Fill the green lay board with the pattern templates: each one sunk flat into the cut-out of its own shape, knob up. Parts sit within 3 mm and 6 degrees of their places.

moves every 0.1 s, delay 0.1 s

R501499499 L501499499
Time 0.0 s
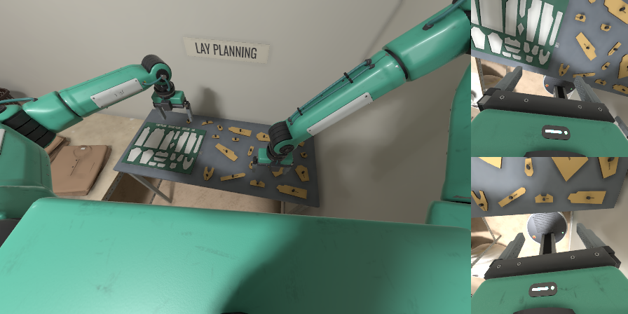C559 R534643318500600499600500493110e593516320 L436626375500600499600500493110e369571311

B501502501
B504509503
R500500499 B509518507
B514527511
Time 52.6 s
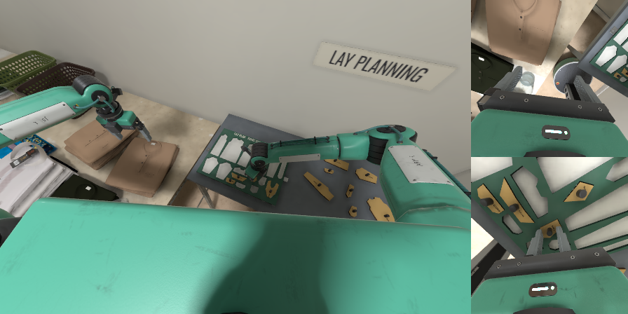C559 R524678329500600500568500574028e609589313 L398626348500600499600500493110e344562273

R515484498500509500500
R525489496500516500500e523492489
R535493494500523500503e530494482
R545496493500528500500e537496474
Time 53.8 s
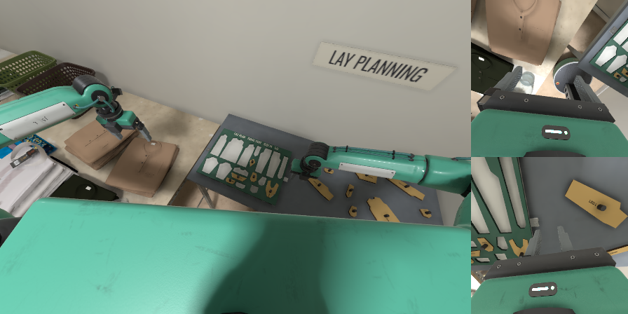C559 R578673322500600500591500459037e649579276 L398626348500600499600500493110e343562273

R551503492500533500500
R546504493500530500500
R539506494500526500500
R527506496500518500500
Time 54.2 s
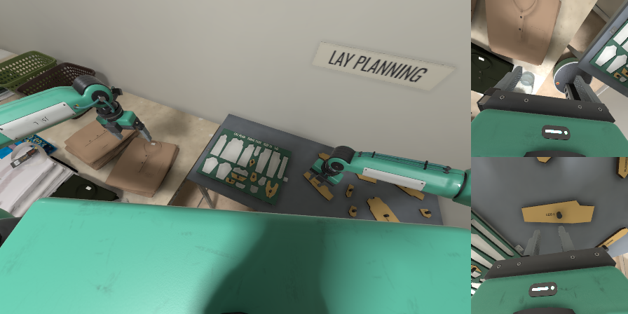C559 R600675319500600500561500421037e655575262 L398626348500600499600500493110e343562273

R518506497500511500503
R508504499501505500500
hold
R500499499500500500500
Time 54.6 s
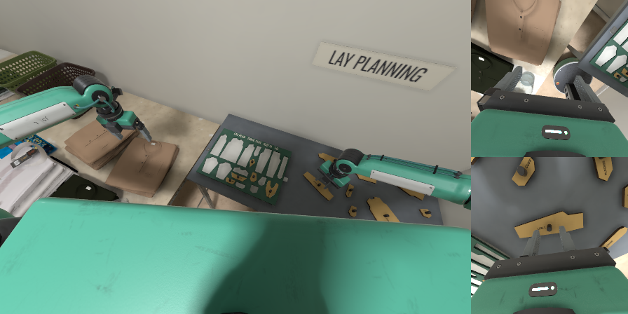C559 R603677319500600500556500417040e656575259 L398626348500600499600500493110e343562273

hold
hold
hold
R500505499
R500511499
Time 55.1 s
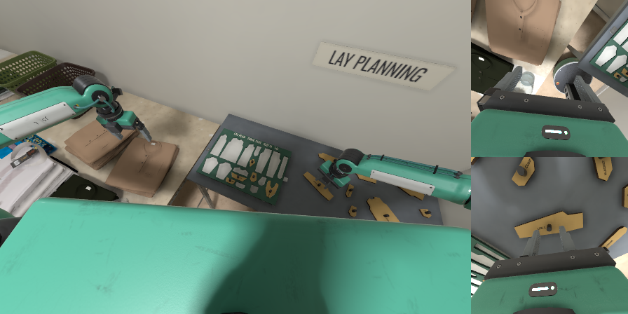C559 R603677319500600500556500417040e656575260 L398626348500600499600500493110e343562273

R500512498
R499511499
R500508499
R500505499
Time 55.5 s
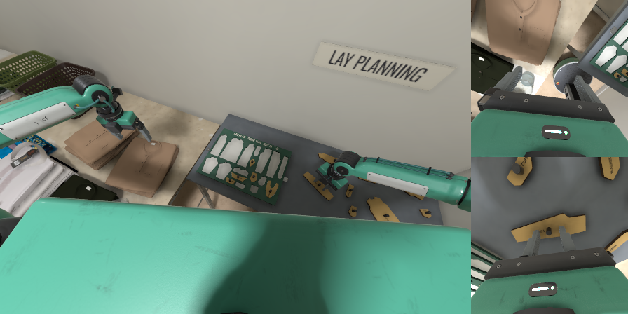C559 R603683319500600500556500417040e655577261 L398626348500600499600500493110e343562273

R500502499
hold
hold
R500499499500500500460
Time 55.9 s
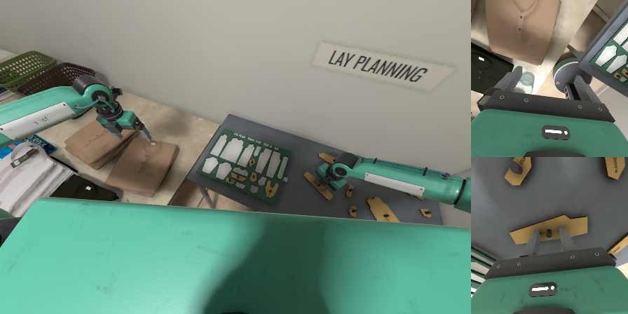C559 R603683319500600500556500417040e655578261 L398626348500600499600500493110e343562273

hold
hold
hold
hold
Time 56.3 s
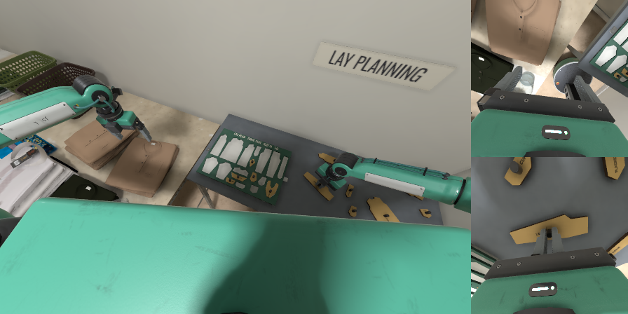C559 R603683319500600500556500417010e655578261 L398626348500600499600500493110e343562273

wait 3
R500489499
R499479499
R496476501500496500500e502489502
R490478505500491500500
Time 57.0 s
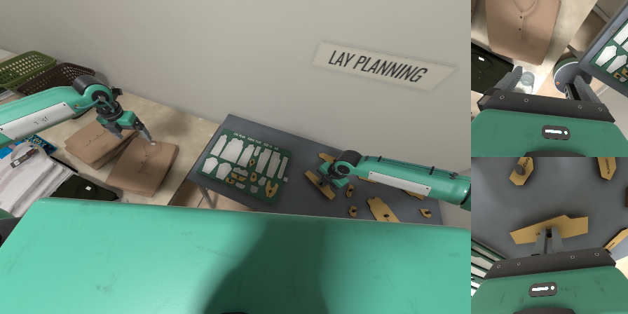C559 R601675319500600500559500419011e656574260 L398626348500600499600500493110e343562274

R483483510500484500500
R475488514500478500500
R468493517500472500500
R465495519500468500500
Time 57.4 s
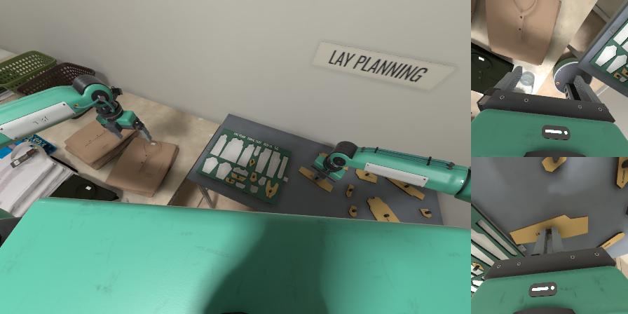C559 R592671325500600500580500440011e653575268 L398626348500600499600500493110e343562273

R463497519500466500500
R463498520501466500500e479506537
R463498520501466500500
R463498520500466500500
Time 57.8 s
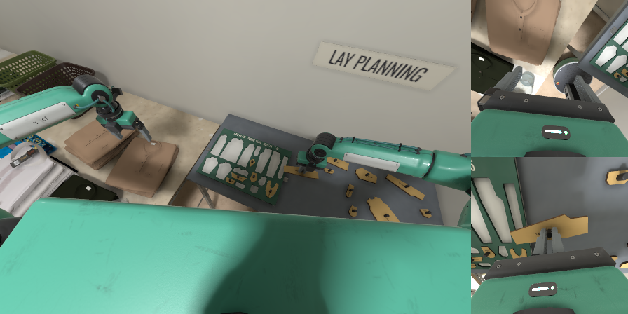C559 R576671334500600500599500488011e644578283 L398626348500600499600500493110e343562273

R463499520500466500500
R464499520501467500500
R464499520501466500500e470501534
R464500519500466500500e468499534
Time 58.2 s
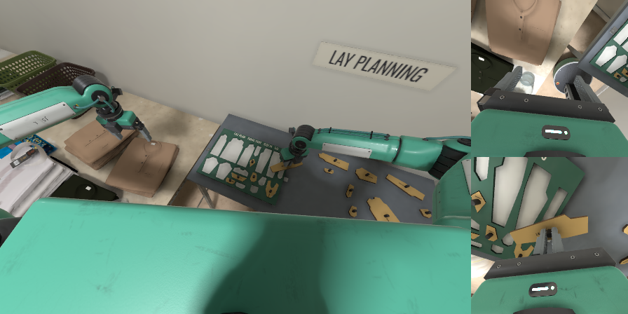C559 R560671343500600500592500538011e633580298 L398626348500600499600500493110e343562273

R464500519500467500500
R464502519500467500500
R468505518501470500500
R473508515501475500500
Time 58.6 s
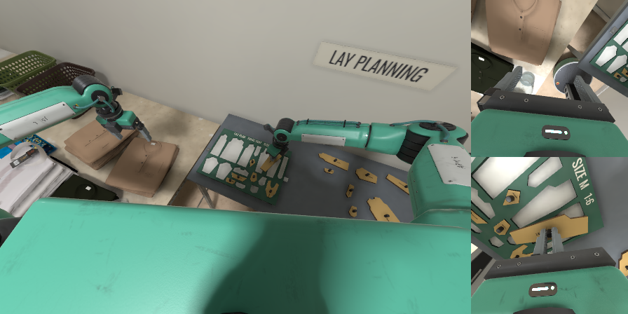C559 R543673353500600500560500580011e619581310 L398626347500600499600500493110e344561273

R481511510501482501500
R489512505500488501500
R496511502500494500500
R500509500
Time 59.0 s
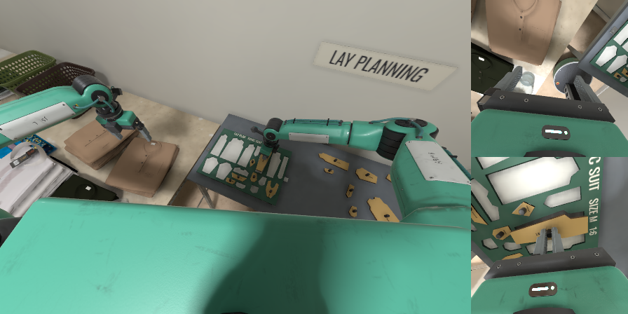C559 R539677355500600499547501588011e612584313 L398626347500600499600500493110e343561273

R501505498
hold
R501499499
hold
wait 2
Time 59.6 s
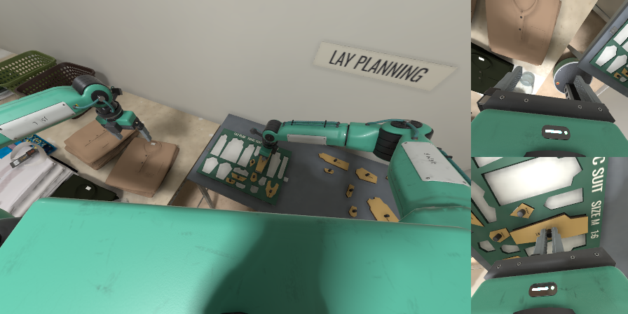C559 R539679355500600500547500588011e612585313 L398626347500600499600500493110e343561273

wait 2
R501501499
R501503500e496501502
R501505500e495500503
R501504499
R501504499
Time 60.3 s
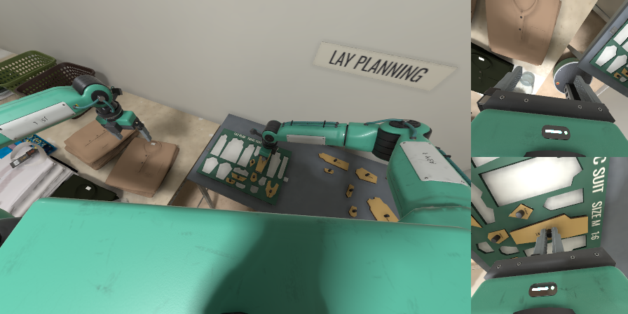C559 R539681355500600499547500588011e611585313 L398626347500600499600500493110e343561273

R501504499
hold
hold
R500500499500500500517
